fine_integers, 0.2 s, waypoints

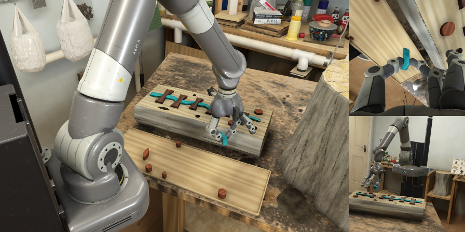R 545 91 149, 5 0 -100, 99 -10 5, 12, tips 0 -20 175, 30 104 172, 0 16 178, -30 104 172. Base. Camera -34 -510 794, 43 70 -57, 85 -52 0
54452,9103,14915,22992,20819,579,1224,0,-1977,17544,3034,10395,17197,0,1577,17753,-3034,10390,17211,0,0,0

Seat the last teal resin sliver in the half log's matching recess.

56305,11682,15304,26082,16558,551,0,0,-1009,17162,3034,9822,17544,0,250,17163,-3034,9817,17558,-9,0,3
